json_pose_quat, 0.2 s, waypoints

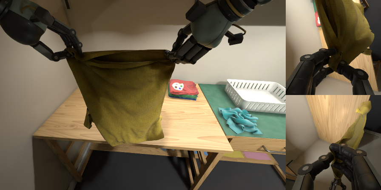R 501 -76 510, 51 46 -73, -82 1 -57, 0, tips 0 -6 143, 23 2 144, 0 11 148, -23 3 144. L 502 224 512, 57 -37 -73, -66 31 -68, 0, tips 0 4 142, 23 -3 144, 0 -12 147, -23 -3 144. Base. Head 2 36. Camera 141 4 623, 81 3 -59, 4 -100 0
{"right": {"position": [0.501, -0.076, 0.510], "rotation": [0.366, -0.703, 0.608, -0.044], "gripper": 0.000, "thumb": [0.000, -0.006, 0.143], "index": [0.023, 0.002, 0.144], "middle": [0.000, 0.011, 0.148], "ring": [-0.023, 0.003, 0.144]}, "left": {"position": [0.502, 0.224, 0.512], "rotation": [0.160, -0.485, 0.794, -0.330], "gripper": 0.000, "thumb": [0.000, 0.004, 0.142], "index": [0.023, -0.003, 0.144], "middle": [0.000, -0.012, 0.147], "ring": [-0.023, -0.003, 0.144]}, "base": [0.000, 0.000, 0.000], "head": [0.036, 0.629]}

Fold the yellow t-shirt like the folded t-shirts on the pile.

{"right": {"position": [0.500, -0.075, 0.511], "rotation": [0.369, -0.704, 0.605, -0.042], "gripper": 0.001, "thumb": [0.000, 0.000, 0.139], "index": [0.023, 0.003, 0.144], "middle": [0.000, 0.000, 0.144], "ring": [-0.023, 0.002, 0.144]}, "left": {"position": [0.501, 0.225, 0.512], "rotation": [0.160, -0.480, 0.797, -0.331], "gripper": 0.001, "thumb": [0.000, -0.001, 0.140], "index": [0.023, -0.002, 0.144], "middle": [0.000, -0.003, 0.144]}, "head": [0.037, 0.631]}
